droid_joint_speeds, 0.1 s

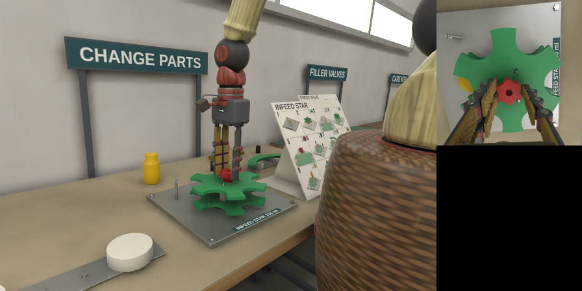R joints 10 6 44 111 1 20 107, 428 -66 925, 0 0 -100, -89 46 0, 40. Torso joints 310. Base. Camera 182 525 1140, 41 -88 -23, -90 -43 2

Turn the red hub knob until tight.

[0.01, -0.01, -0.01, 0.01, -0.01, 0.00, 1.51, 0.76, 0.000, 0.000, 0.000, 0.00]
